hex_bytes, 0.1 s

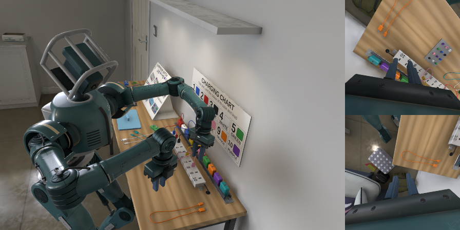R -5 670 691, -4 99 10, 71 -4 70, 21. L 158 727 943, -7 99 -8, -70 0 71, 26. Base. Camera 910, 3 49 87, 100 -6 0

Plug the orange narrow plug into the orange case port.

70C7BC7E5800800800C7A83E7918468077C283BD46800800800
